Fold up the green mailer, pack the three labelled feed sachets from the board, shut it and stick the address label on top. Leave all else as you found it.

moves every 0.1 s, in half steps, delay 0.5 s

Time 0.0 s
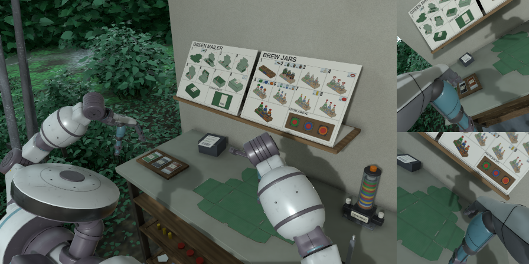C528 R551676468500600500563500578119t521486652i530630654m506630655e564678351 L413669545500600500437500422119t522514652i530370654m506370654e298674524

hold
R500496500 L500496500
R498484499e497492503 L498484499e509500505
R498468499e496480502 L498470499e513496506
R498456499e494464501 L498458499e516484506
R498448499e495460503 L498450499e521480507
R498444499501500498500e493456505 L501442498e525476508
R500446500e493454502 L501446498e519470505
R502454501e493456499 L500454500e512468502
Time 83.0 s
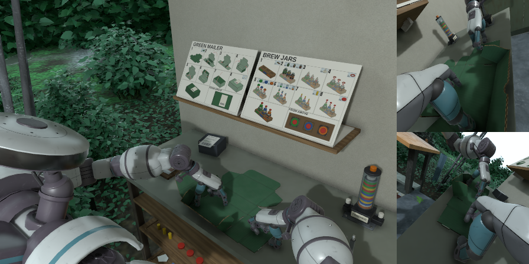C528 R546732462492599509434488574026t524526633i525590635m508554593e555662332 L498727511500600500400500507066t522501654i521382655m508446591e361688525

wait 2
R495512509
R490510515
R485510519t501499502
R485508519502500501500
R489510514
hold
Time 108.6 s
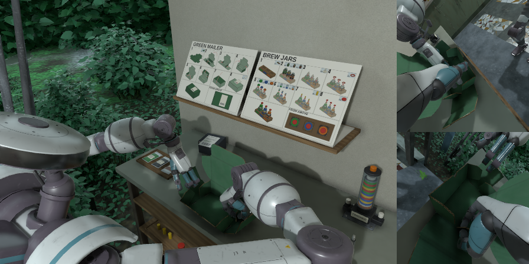C528 R525727488532595495436526572000t524543633i529565635m509557578e557648367 L467703526493594533434471569000t581380597i533395633m507390641e348666533

L489540501e484508497
L497526503
L503516503
L506514505
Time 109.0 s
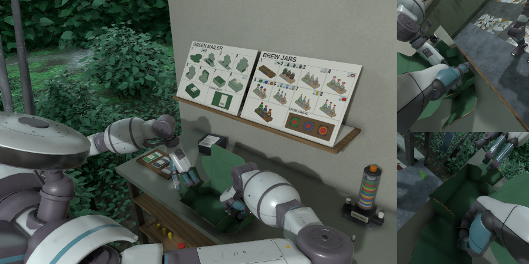C528 R525727488532595495436526572000t524543633i529565635m509557578e557648367 L466704526493594533434471569000t583382599i533400630m507395637e348667533

L513514513m501497502
L519514518m502496502
L523514519m502496502
L525514520m502496502
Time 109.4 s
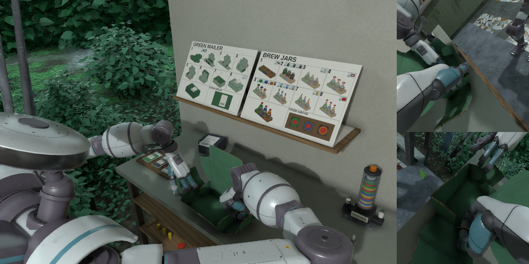C528 R525727487532594495436526572000t525543633i529565635m509557578e557648367 L464710527494594533434472569000t583382599i533400630m506397636e344668532

L523516522
L523518522m499500500
L522522521503500503500i500499501m499502499
L520522517
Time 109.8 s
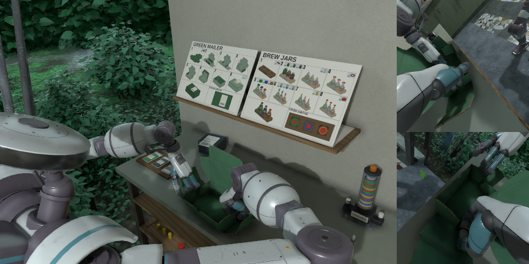C528 R525727487533594495436526572000t525543633i529565635m509557578e557648367 L467712529494595532434472569000t583382599i533400630m507396637e346669532

L512524510i500498501
R500506500 L505520504
hold
Li501497502
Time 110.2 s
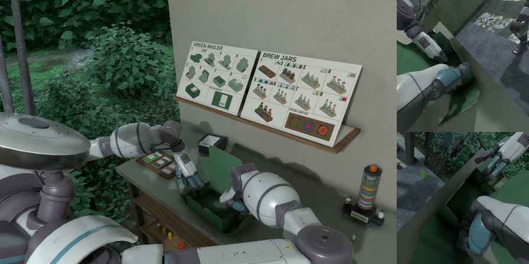C528 R525727487533594495436526572000t525543633i529565635m509557578e557648367 L472714533493595532434472570000t583382599i533400629m507393638e351671532

Li501497502
hold
Rt502505498i500496498 Li501496502
Rt500501500i500499500 Lm499499501
